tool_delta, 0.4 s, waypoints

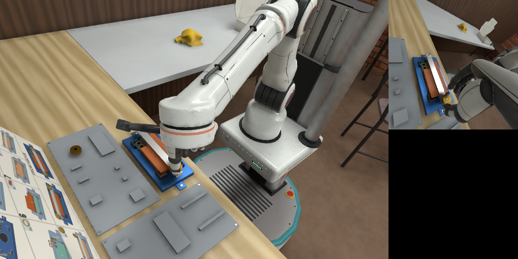R 23 529 463, 0 100 2, 16 -2 99, 40, tips 21 35 177, 34 97 178, 9 97 178, -14 57 94, -30 55 84. Base. Camera 616, 8 67 74, 99 -12 0

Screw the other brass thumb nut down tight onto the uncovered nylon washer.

R501500489500501417500t500500500i500500500m500500500r500500500l500500500 B500500500
